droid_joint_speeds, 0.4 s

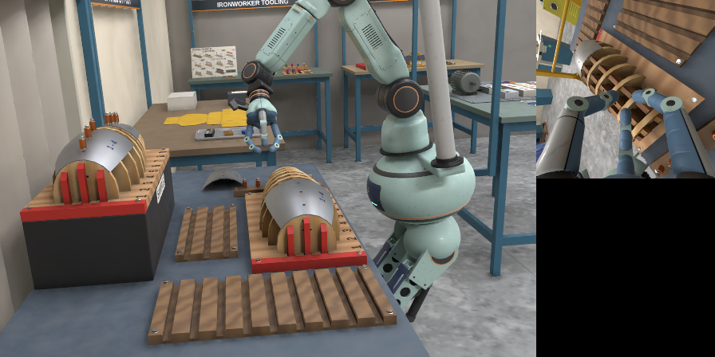R joints -3 15 116 60 57 51, 410 204 175, 1 73 -68, -1 -68 -73, 24, tips 0 -20 147, 17 10 147, -17 10 147. Torso joints 262. Base. Camera 505 1695 517, -6 -96 -28, -100 8 -5

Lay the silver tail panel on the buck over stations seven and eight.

[0.69, 0.39, -0.39, -0.07, 0.67, -0.40, 0.83, 0.000, 0.000, 0.000, 0.000, 0.000, 0.000, 0.000, 0.000, 0.000, 0.000, 0.000, 0.000, 0.000]
